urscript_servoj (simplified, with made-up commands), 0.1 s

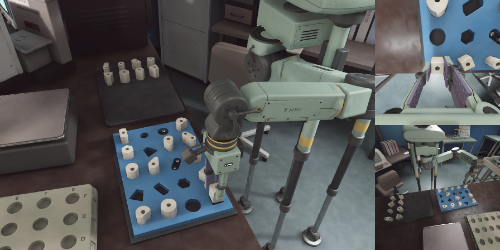R joints -103 104 77 103 73 99 -2, 539 361 68, 1 -1 -100, -1 -100 1, 26. Torso joints 603. Base. Camera 753 801 659, -23 -73 -64, -95 31 0
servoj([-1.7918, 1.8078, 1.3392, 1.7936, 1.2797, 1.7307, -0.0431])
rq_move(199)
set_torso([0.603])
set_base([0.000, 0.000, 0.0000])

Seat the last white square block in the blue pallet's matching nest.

servoj([-1.7945, 1.8028, 1.3462, 1.8030, 1.2848, 1.7229, -0.0558])
rq_move(220)
set_base([0.000, 0.000, -0.0001])
